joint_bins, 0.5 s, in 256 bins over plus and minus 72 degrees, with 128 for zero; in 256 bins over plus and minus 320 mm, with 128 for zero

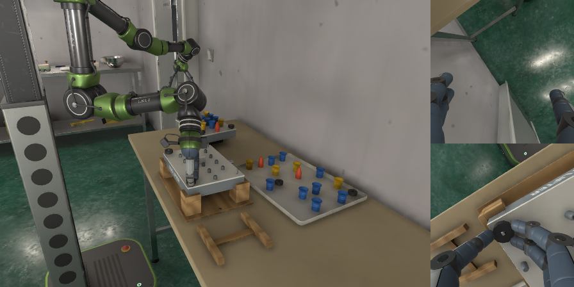R joints 43 -11 112 -36 -91 -108, 279 -484 117, 2 4 -100, 49 87 5, 21, tips 0 -19 145, 12 20 147, -12 17 146. L joints 16 48 40 -35 -109 -62, 647 449 193, 0 1 -100, -77 64 1, 126, tips 0 75 145, 12 -74 147, -12 -74 147. Torso joints 797. Base. Camera -23 -1156 535, 45 80 -38, 87 -49 1

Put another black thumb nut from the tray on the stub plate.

101 127 141 126 115 126 77 128 124 129 128 131 128 128 132 128 128 128 128 128 128 128 255 128 128 128 128 128 128 128 128 128 128 128 128 128
